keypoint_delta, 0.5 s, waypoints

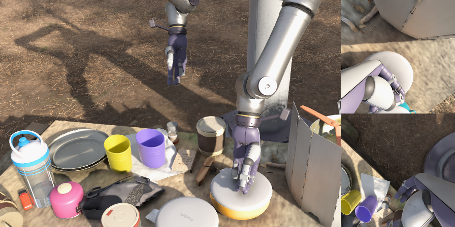R -40 557 1138, -11 25 -96, 4 97 25, 50, tips 17 19 136, 26 85 138, 5 85 138, -11 31 88. L 128 640 668, -34 37 -87, -13 -93 -34, 0, tips 17 -45 137, 23 -57 138, 5 -54 137, -11 -29 78. Camera 735, -4 53 85, 100 8 0

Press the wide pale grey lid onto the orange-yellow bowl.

R500500500500496499500504501t500500500i500500500m500500500r500500499 L501512503t500497499i500503499m500500500r500500501
